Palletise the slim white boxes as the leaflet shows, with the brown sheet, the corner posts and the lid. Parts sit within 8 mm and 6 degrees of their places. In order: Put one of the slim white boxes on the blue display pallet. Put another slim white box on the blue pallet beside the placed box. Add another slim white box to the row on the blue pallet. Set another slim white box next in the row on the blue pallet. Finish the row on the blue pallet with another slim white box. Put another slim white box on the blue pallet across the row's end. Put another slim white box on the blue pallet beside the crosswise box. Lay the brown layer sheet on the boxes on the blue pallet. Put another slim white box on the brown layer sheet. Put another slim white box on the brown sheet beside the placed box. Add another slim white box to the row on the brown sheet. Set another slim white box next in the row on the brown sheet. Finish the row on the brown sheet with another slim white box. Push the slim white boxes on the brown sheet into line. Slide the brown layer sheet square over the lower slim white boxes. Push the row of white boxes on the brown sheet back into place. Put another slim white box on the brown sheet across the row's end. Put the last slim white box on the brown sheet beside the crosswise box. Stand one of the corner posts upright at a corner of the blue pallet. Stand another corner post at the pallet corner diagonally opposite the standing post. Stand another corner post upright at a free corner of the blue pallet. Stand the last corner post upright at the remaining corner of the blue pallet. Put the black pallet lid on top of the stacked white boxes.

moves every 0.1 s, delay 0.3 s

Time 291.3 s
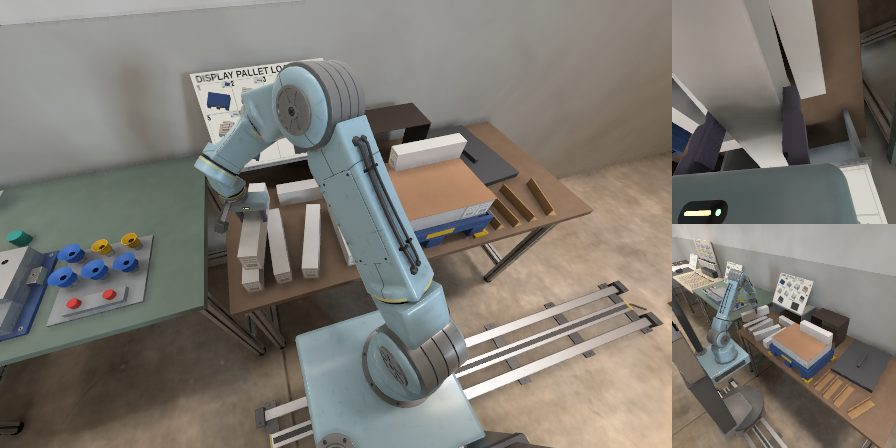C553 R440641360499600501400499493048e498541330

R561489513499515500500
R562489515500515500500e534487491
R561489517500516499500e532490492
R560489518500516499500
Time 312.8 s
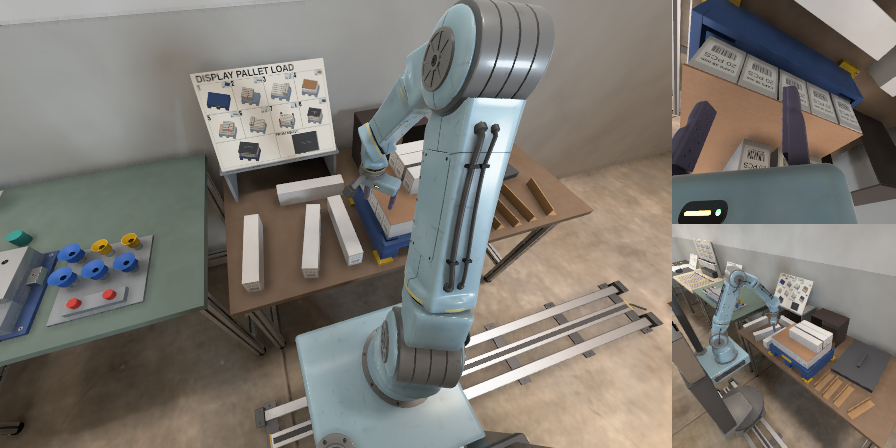C553 R522639377500600501412499548065e538528325

R441521494500482500500
R442522495500483501500
R450524497500486501500
R460525498500488500500
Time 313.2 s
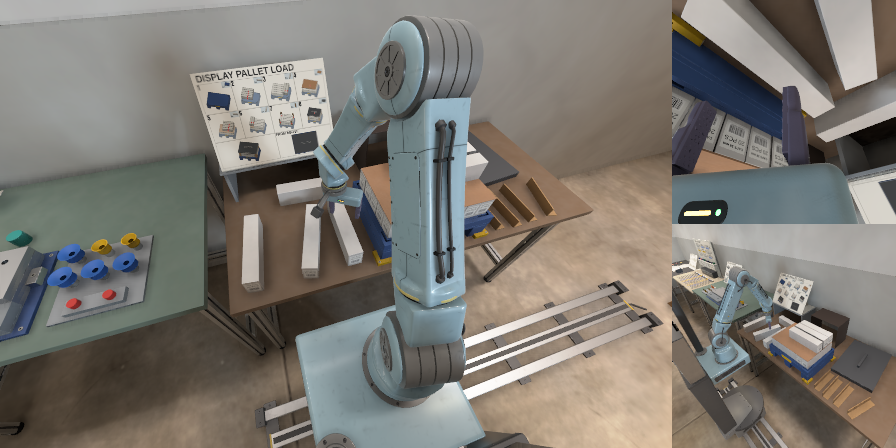C553 R496648372500600501403499523065e526533331

R477524499500493500500
R491521499
R499512500
hold
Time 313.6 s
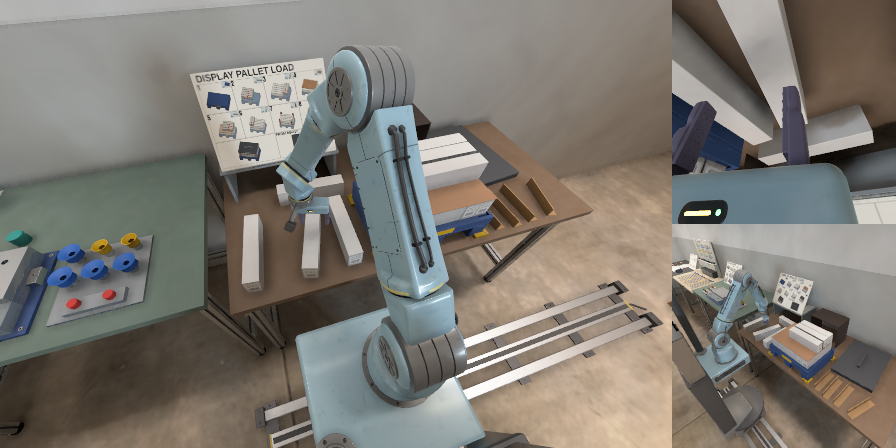C553 R474658370499600501400499500065e511542338

hold
hold
R501514500
R501529501
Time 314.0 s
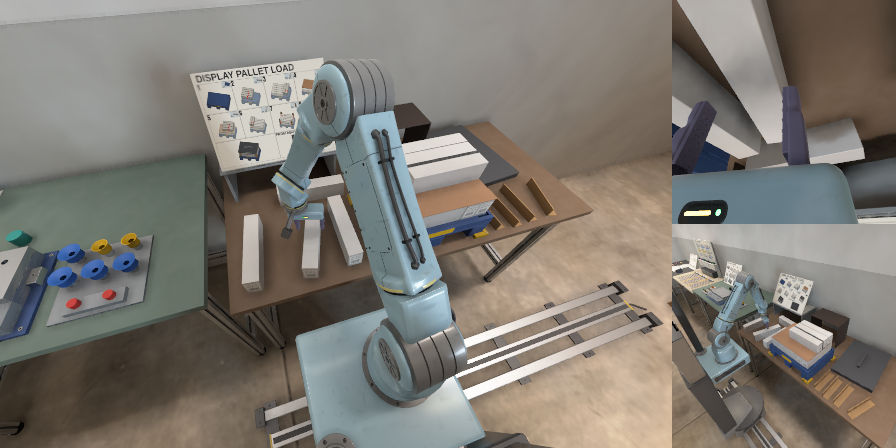C553 R472664370499600500400499499065e508546341

R501533501
R501527500500499500492
R503516499
R504507500500500500476
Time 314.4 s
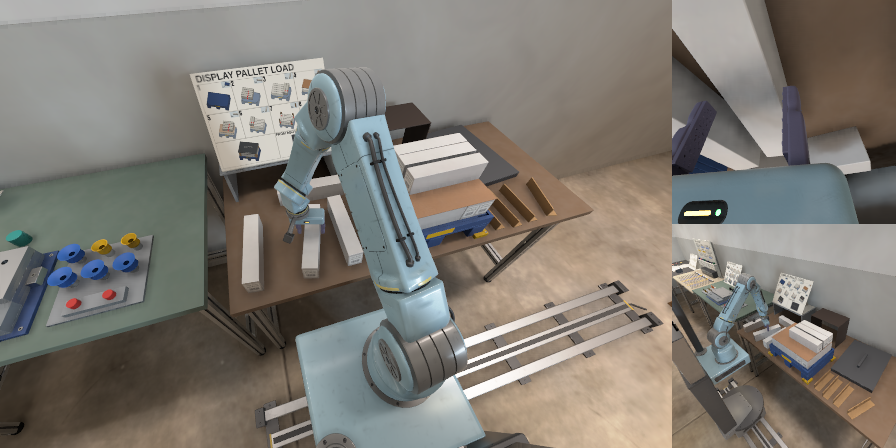C553 R472672370499600500400499499065e505550344

R504501500
R503500500
hold
hold
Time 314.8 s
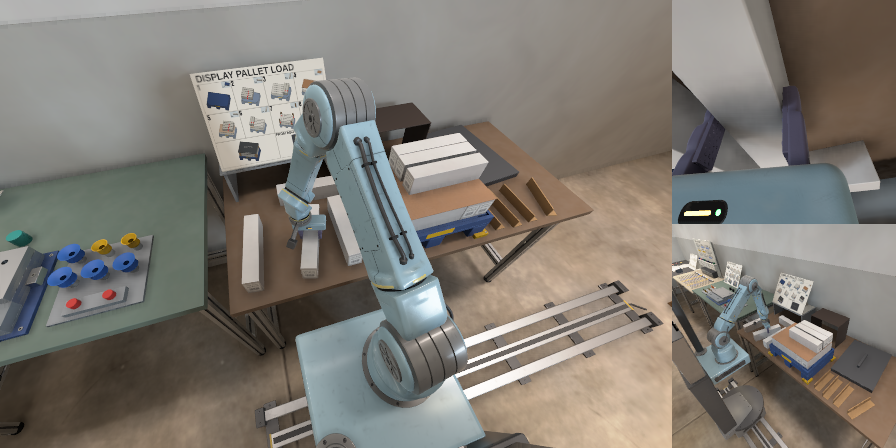C553 R473678370499600500400499498049e502555347

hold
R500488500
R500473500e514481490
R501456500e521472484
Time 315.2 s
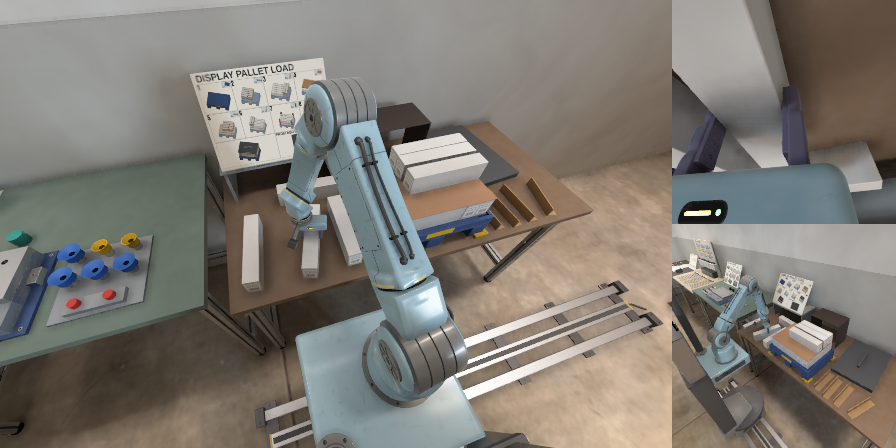C553 R474678370499600500400499498048e503555347

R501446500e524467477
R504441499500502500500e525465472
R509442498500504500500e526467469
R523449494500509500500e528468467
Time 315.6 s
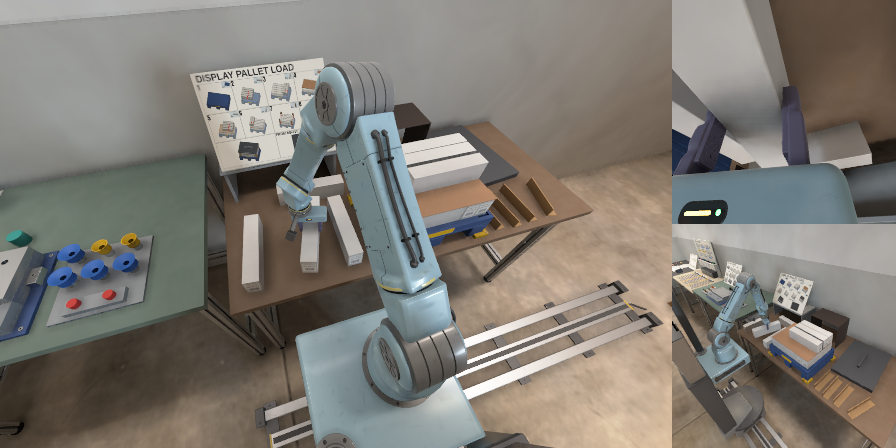C553 R474664370499600501400499498048e508548343

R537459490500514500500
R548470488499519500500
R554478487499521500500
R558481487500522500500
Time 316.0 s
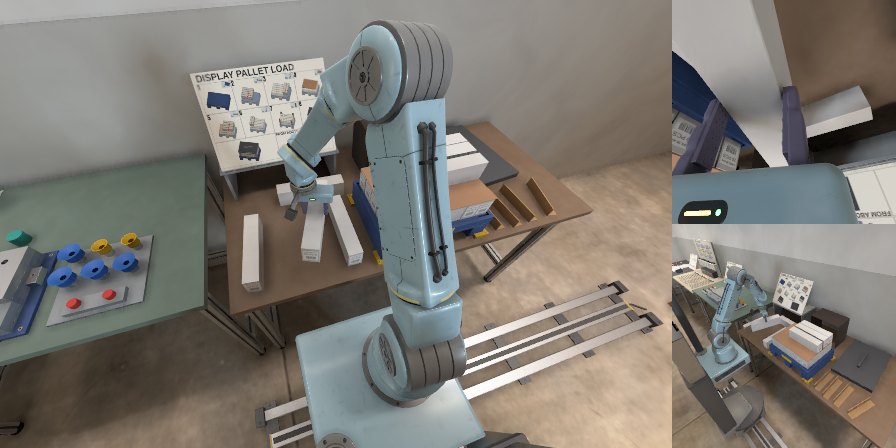C553 R480643369499600501400499506050e520533329

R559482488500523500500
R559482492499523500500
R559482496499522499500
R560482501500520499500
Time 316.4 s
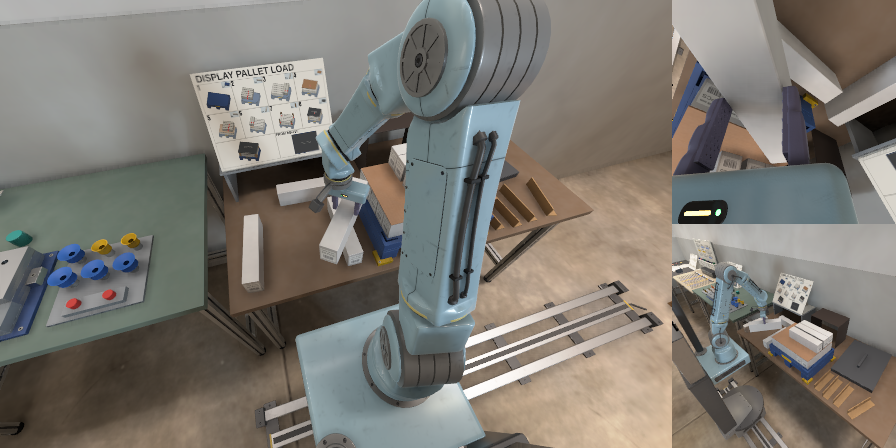C553 R505631363499600501408498539049e531523315

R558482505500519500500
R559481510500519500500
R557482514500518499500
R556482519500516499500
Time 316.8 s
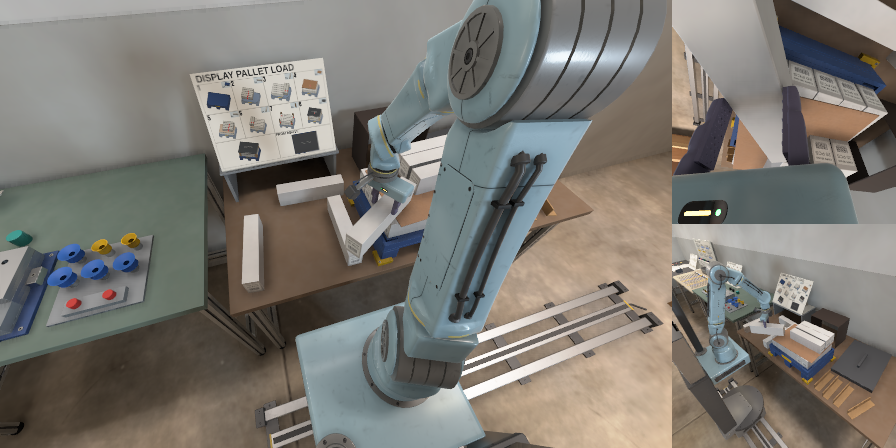C553 R531623362499600501425499566048e539518303

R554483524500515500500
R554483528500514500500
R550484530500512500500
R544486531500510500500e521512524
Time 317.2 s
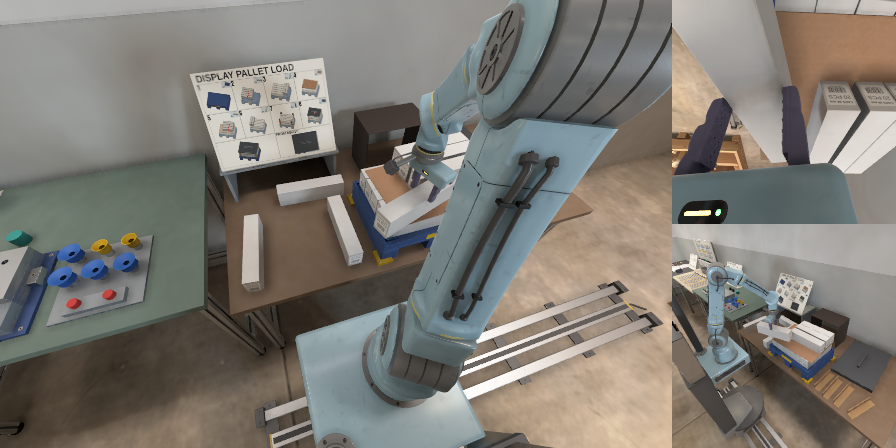C553 R556615369500600501445499583048e544518302

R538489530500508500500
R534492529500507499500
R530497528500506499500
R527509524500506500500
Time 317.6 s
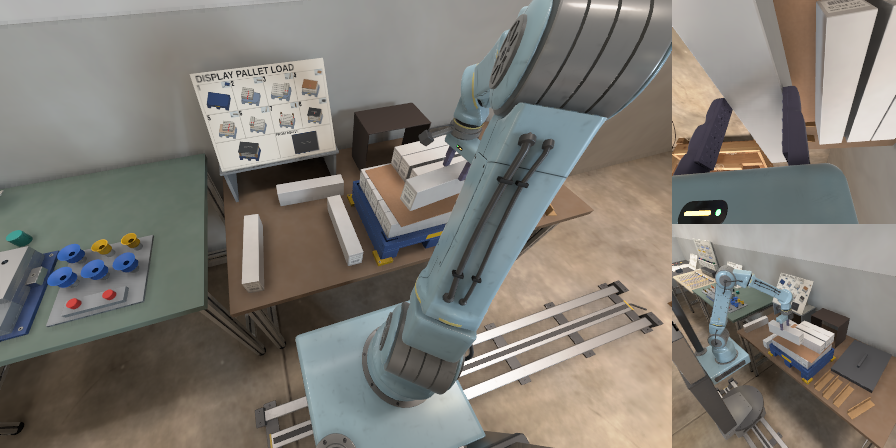C553 R576608382499600501460499592048e552522311

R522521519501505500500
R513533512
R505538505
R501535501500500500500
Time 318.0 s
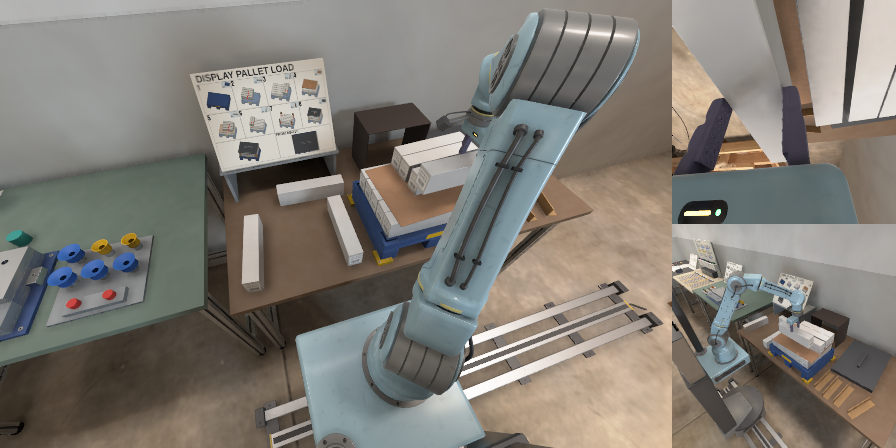C553 R589610393499600500469499595048e559529322

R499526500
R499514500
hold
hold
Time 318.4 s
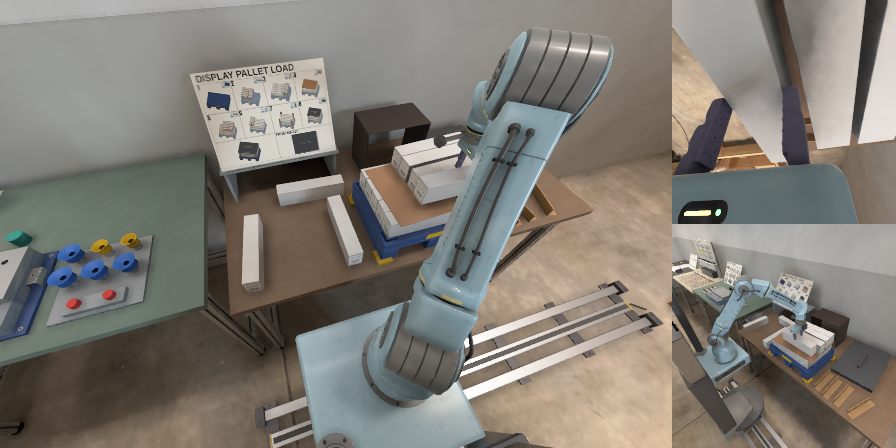C553 R592625396499600501470499595048e563535330

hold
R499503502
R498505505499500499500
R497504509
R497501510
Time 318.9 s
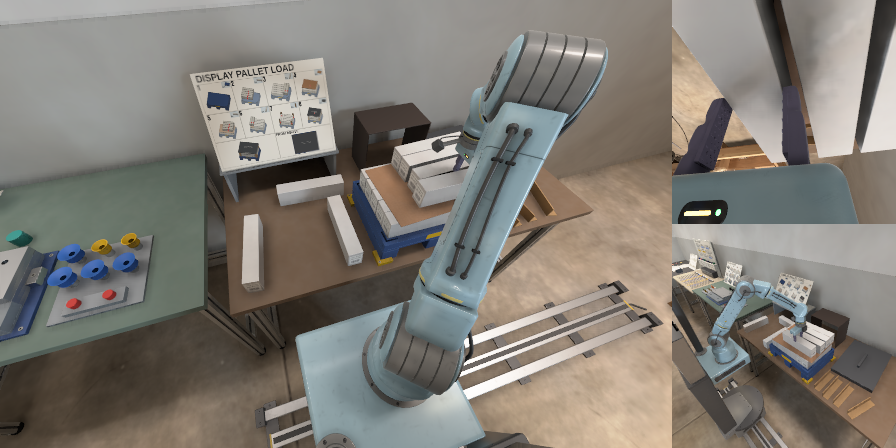C553 R592627396499600501470499595048e564536331

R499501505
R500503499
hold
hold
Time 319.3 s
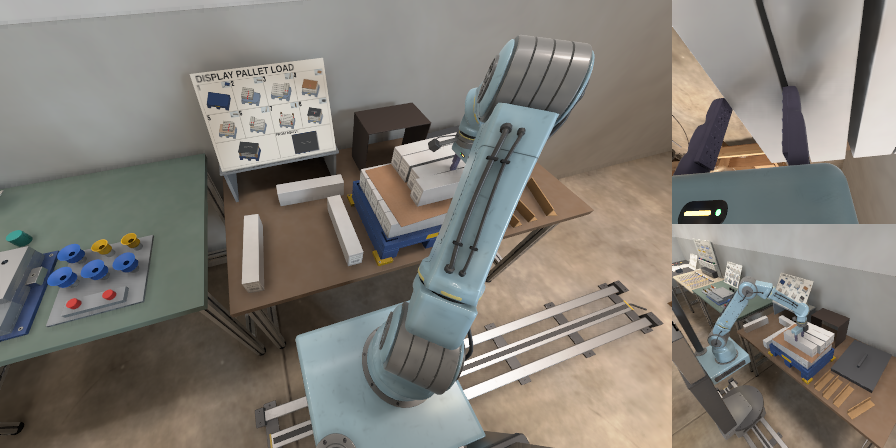C553 R590628399500600500470500595048e563538334

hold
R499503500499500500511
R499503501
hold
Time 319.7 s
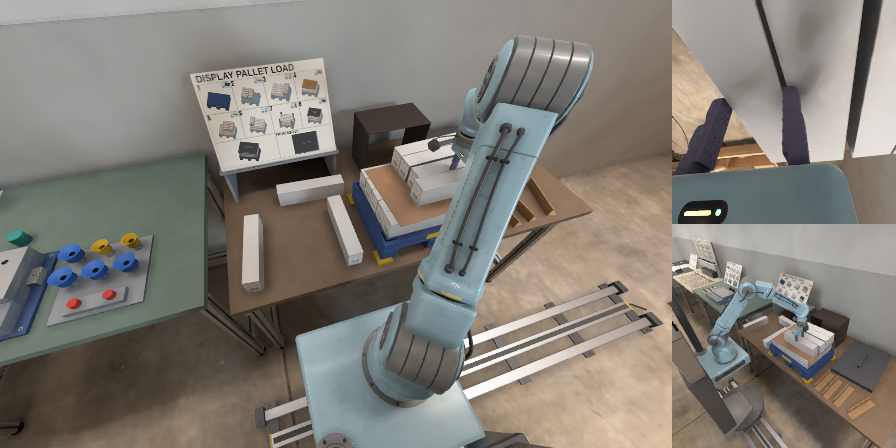C553 R590629399500600501470499595048e563538334

hold
R499502500
hold
R499502500500500501500
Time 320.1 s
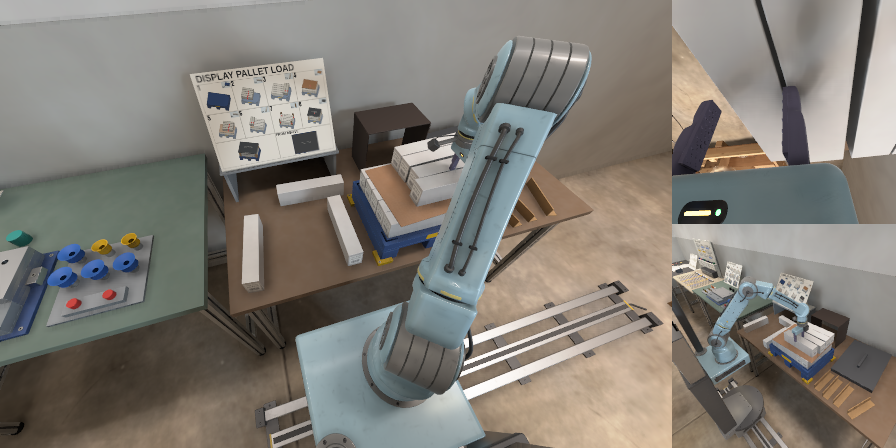C553 R590629400500600500470500595060e563538334

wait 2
R499489500
R498476500
R495468499500499500500
R488471497500497500500
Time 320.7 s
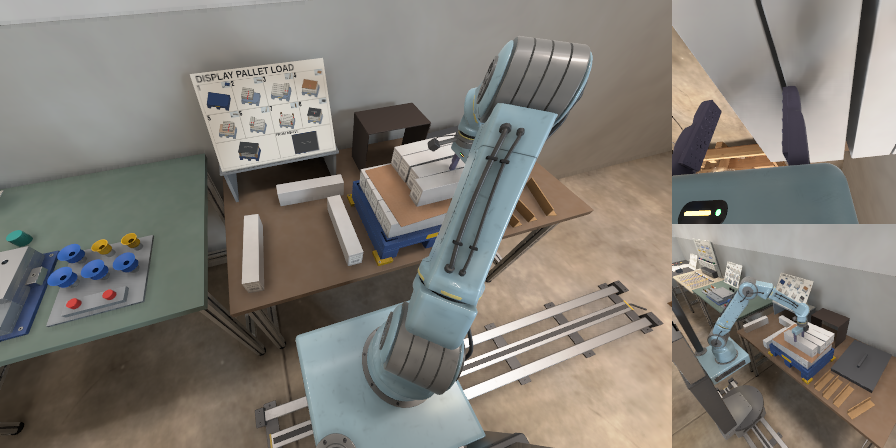C553 R590629400500600501470499595060e563538334

R472483493500493500500
R457496489500489500500e484486484
R446507486500487500500e483487486
R442514485500486500505
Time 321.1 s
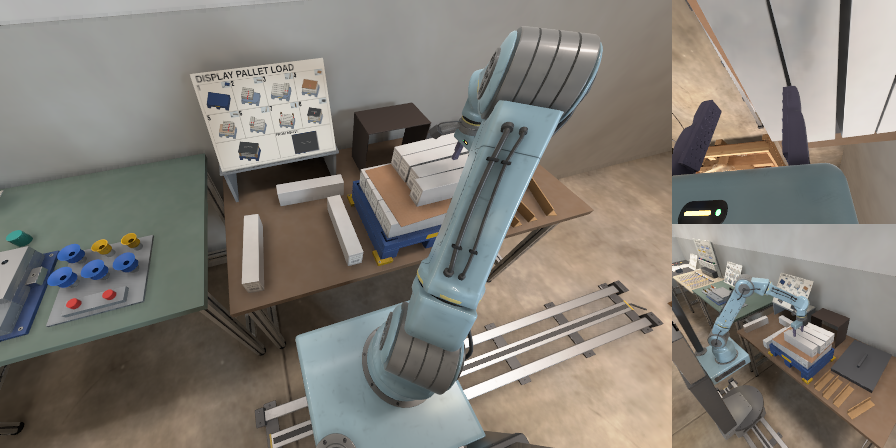C553 R588617399500600501468499595060e560534330

R440517485500485500500
R440517485500485500500
R440516485500485500500
R440516485500484500500
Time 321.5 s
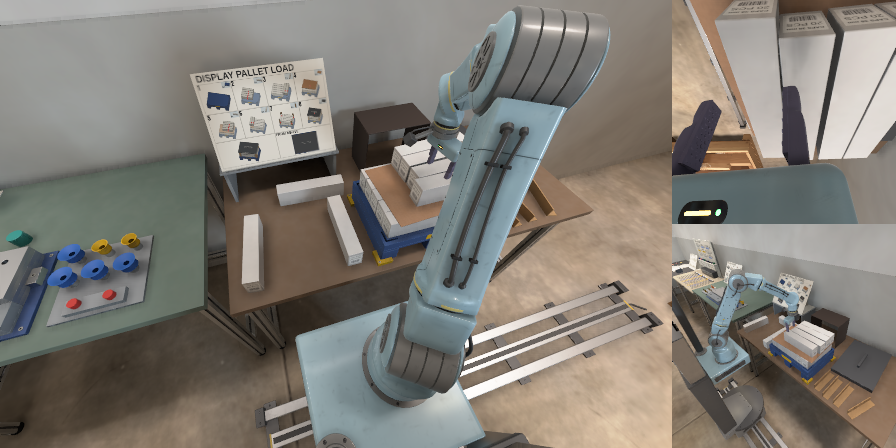C553 R566619393500600501451499587061e552528324

R441516485500485500500
R441516485500485500500
R441516485500485500500
R442517485500485500500
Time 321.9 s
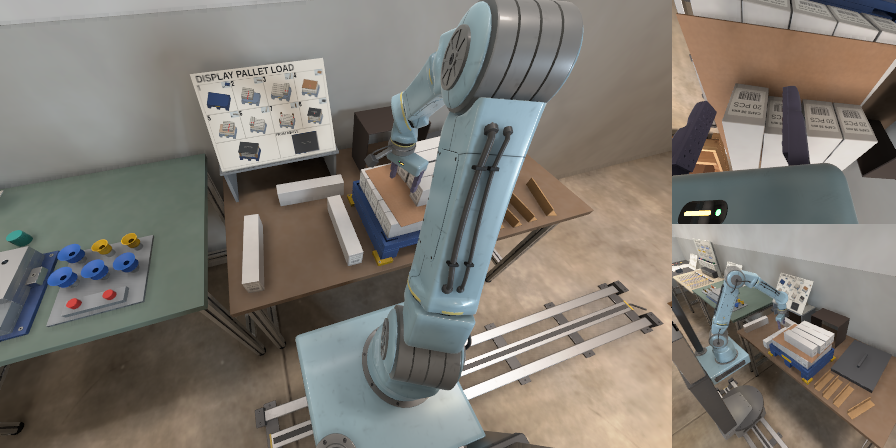C553 R540627387500600501432499573065e543526322

R441517485499485501500e480506509
R441516485499485501500e478508511
R441516485500485500500e473509510
R440516485501485500500e470511510
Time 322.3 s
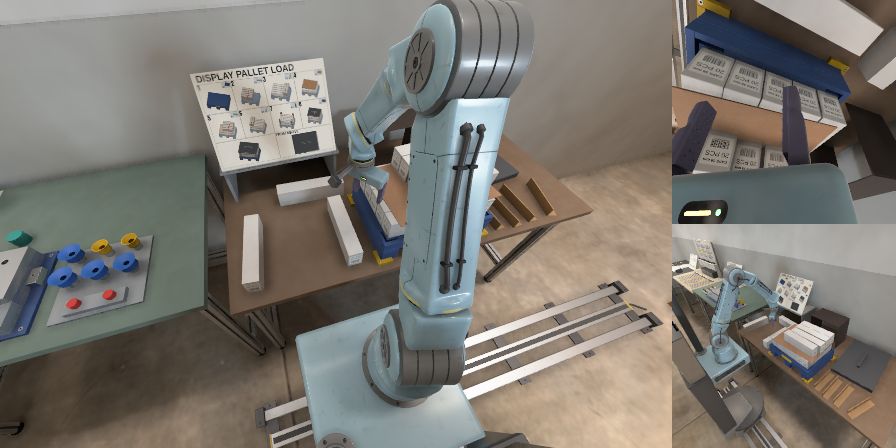C553 R514634380500600501417499556065e533527323

R441517486500485500500
R441517485500485500500
R440517484500485501500
R440516485500485501500
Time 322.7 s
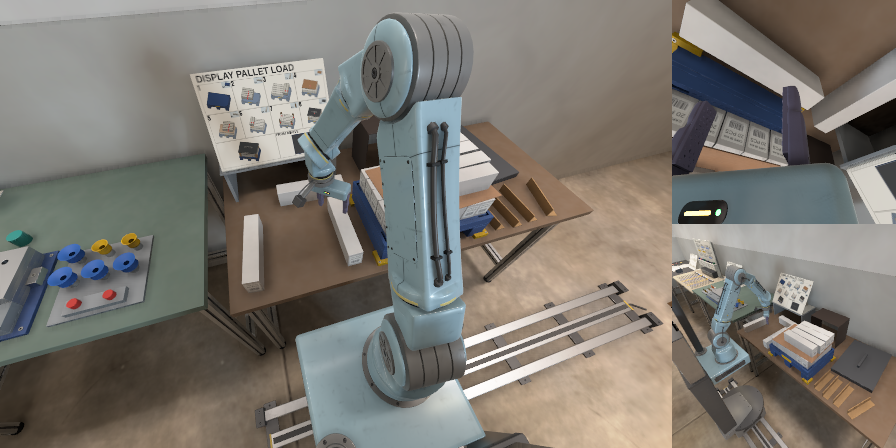C553 R488641373500600501407499536065e522531328

R441516486500485500500
R441516485500485500500
R441516485500485500500
R442517486501485501500e464526504
